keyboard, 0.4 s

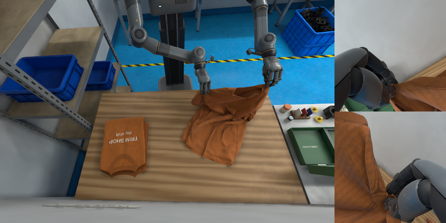R 170 761 546, 6 92 -38, 15 -38 -91, 0, tips 17 45 120, 25 59 125, 6 59 125, -13 52 121. L 479 675 516, 3 85 -53, -8 53 85, 0, tips 17 -48 120, 25 -60 125, 6 -59 125, -13 -52 121. Base. Camera 957, -7 87 48, 100 8 0

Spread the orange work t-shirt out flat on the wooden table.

R> a32 f22 w12 i1 L> a33 f34 w13 e2
